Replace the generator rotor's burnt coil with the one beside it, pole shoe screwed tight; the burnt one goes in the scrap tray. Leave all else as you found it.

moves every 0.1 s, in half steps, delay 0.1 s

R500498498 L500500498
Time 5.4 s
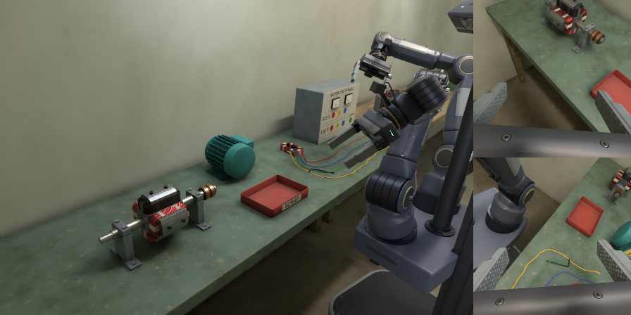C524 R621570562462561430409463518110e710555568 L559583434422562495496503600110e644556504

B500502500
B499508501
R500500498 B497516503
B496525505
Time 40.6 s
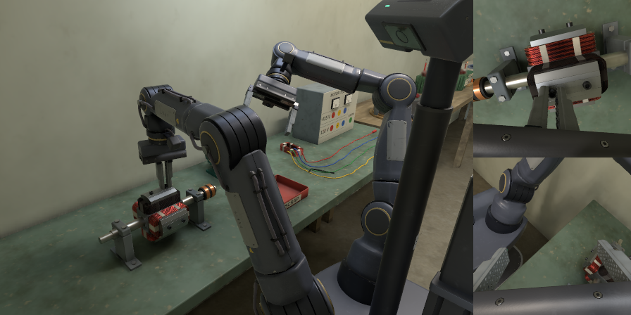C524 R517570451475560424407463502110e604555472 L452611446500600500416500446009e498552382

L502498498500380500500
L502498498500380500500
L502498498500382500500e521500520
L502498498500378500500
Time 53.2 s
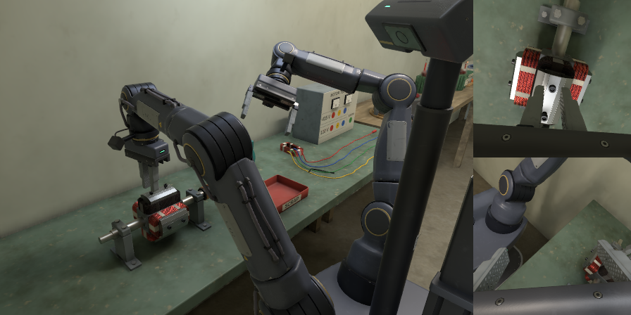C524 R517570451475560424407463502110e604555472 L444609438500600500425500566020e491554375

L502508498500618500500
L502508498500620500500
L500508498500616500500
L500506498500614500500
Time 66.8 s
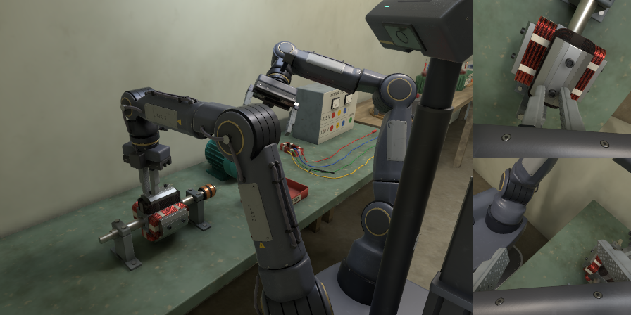C524 R517570451475560424407463502110e604555472 L444612438500600500586500450017e503552386

L502500498502620500500
L502500498502620500500e488500488
L500498498500618502500
L500498498500620502500
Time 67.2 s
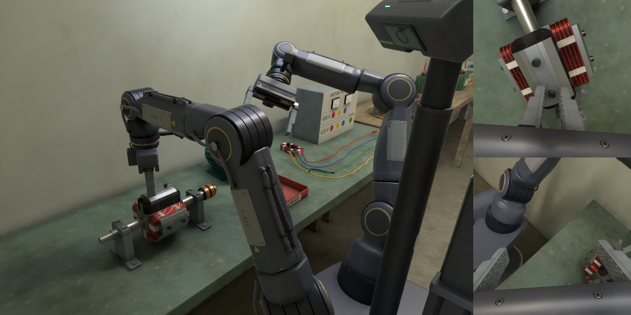C524 R517570451475560424407463502110e604555472 L444612438500600501519501402017e500551382

L500498498500620500500
L500500498500620500500
L502498498500620500500
L502498498500620500500
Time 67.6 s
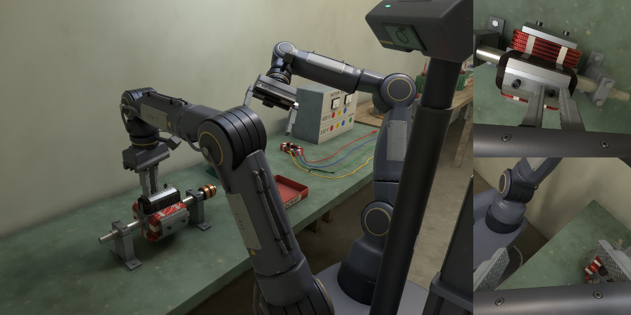C524 R517570451475560424407463502110e604555472 L444612438500600500438500421017e497552380

L502498498500620500500
L500500498500618502500
L502500498500620500500
L502498498500618500500
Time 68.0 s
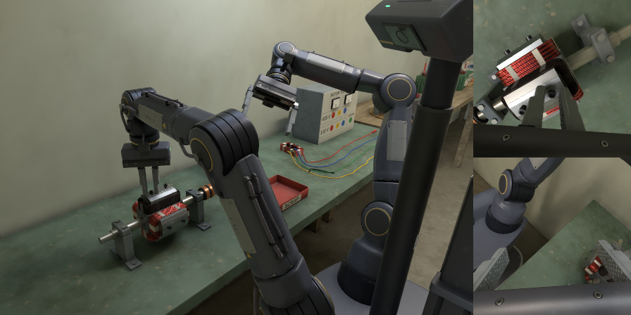C524 R517570451475560424407463502110e604555472 L444612438500600500400500496017e494553377

L500498500500620500500
L500498500502618500500
L502500498502620500500
L502498498500620502500
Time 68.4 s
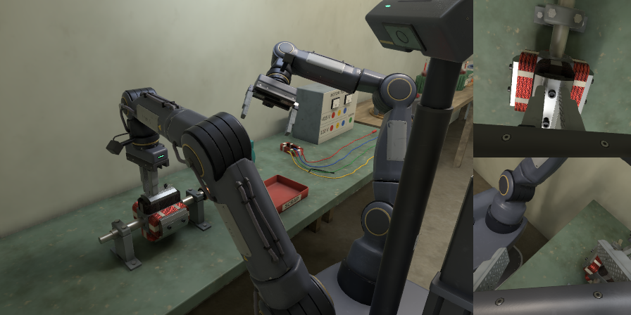C524 R517570451475560424407463502110e604555472 L444612438500600500430500572017e491554375

L500498498500618502500
L500498500500620500500e492504497
L500500498500620500500
L502498498500618500500
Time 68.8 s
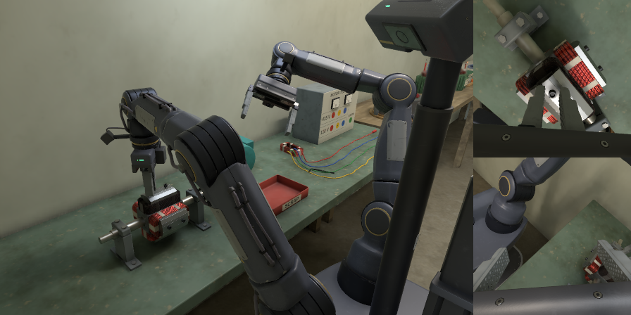C524 R517570451475560424407463502110e604555472 L444612438500600500509500600017e488554373

L502498498500612500483
L502498498502572500500
L502500498502528500500
hold
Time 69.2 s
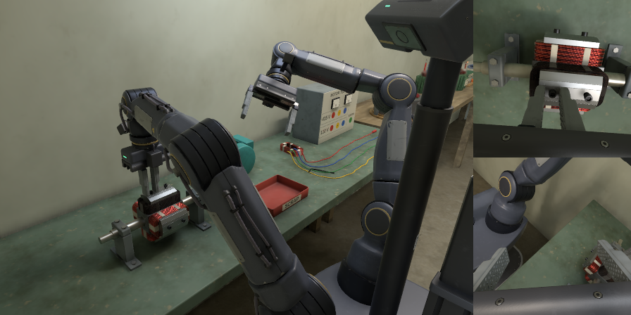C524 R517570451475560424407463502110e604555472 L444612438500600500572500569017e486555372

hold
hold
L500498498500492500500
L500498498498452500500
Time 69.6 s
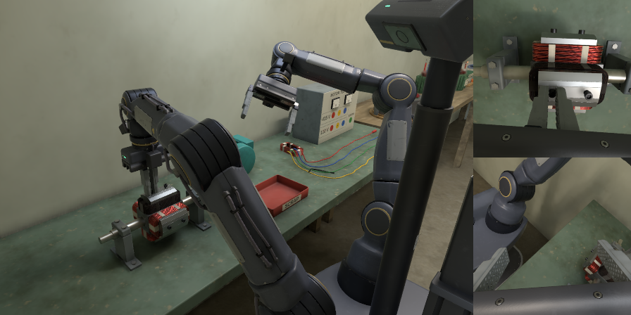C524 R517570451475560424407463502110e604555472 L444612438500600501574499567008e486555371

L500498498498408500500
L500498498500386500500
L500498498500382502500
L500498498500382500500
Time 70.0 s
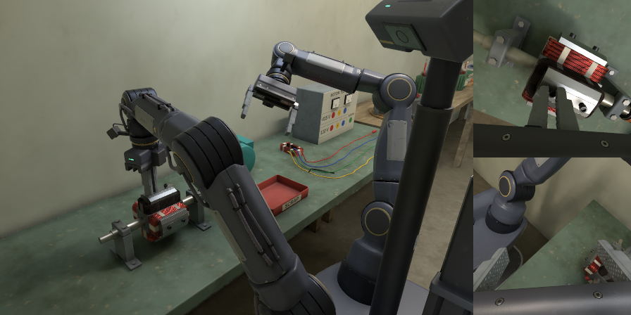C524 R517570451475560424407463502110e604555472 L444612438500600501529499596008e488555372

L500498498500382500500
L500498498500382500500
L500498498500382500500
L500498498498382500500
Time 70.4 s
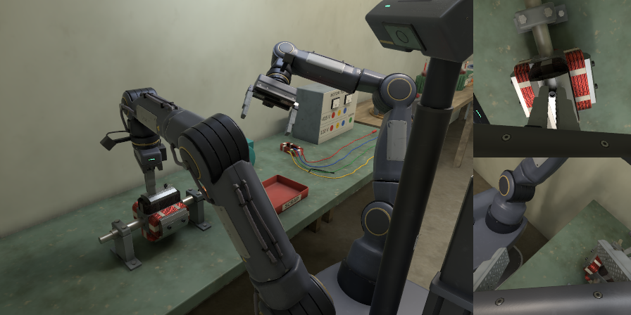C524 R517570451475560424407463502110e604555472 L444612438500600501447499585008e490554374

L500498498498380500500e517496517
L501498496500378500500
L501498496500382500500
L501498496500380500500
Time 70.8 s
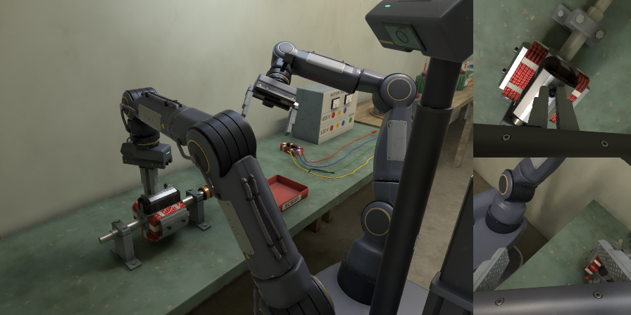C524 R517570451475560424407463502110e604555472 L444611438500600501401500517008e493553376

L501498496500378498500
L501498496500382498500
L503498496498382500500
L503498496498380500500
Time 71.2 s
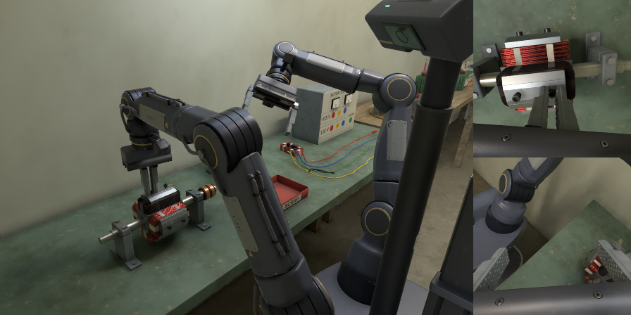C524 R517570451475560424407463502110e604555472 L444611438500600501422501437008e496552378

L502498498500382500500
L502498498500382498500e519500521
L502498498500382498500
L502498498500380500500
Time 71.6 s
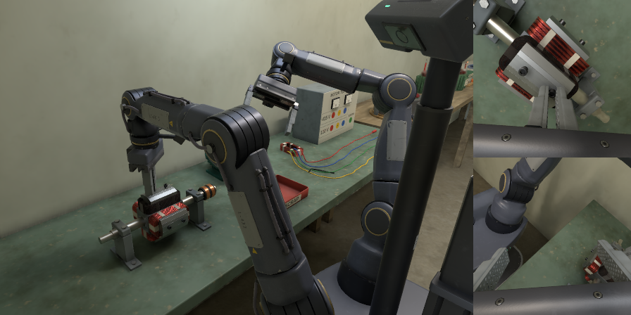C524 R517570451475560424407463502110e604555472 L444611438500600501496501400008e499551382

L502498498500380500500
L502498498500382500500
L502498498500382500500
L502498498500382500500
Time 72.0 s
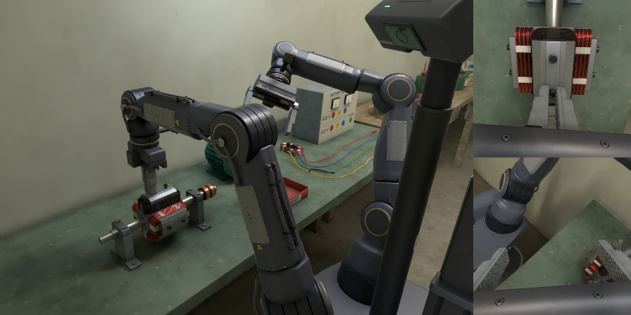C524 R517570451475560424407463502110e604555472 L444611438500600500573500432008e503551385

L502498498500380498500
L502498498500382498500
L502498498500382500500
L500498498500382500500e523508534
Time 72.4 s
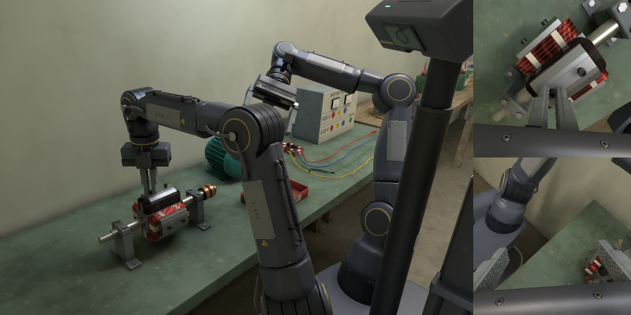C524 R517570451475560424407463502110e604555472 L444611438500600501599500511008e506552390

L500498498500386500510
L500498498500430500509
L500498498500474500500
L500498498
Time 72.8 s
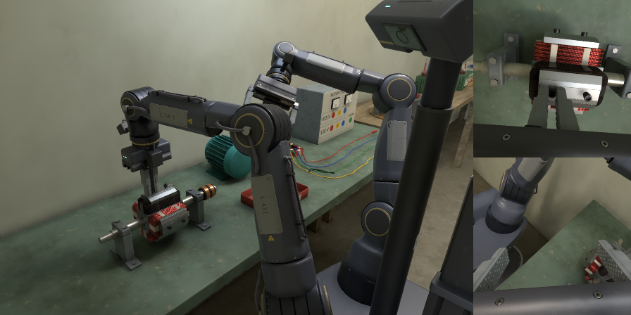C524 R517570451475560424407463502110e604555472 L444611438500600501567499574015e510553395

hold
hold
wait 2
L500498498500548502500
L500498498500594502500
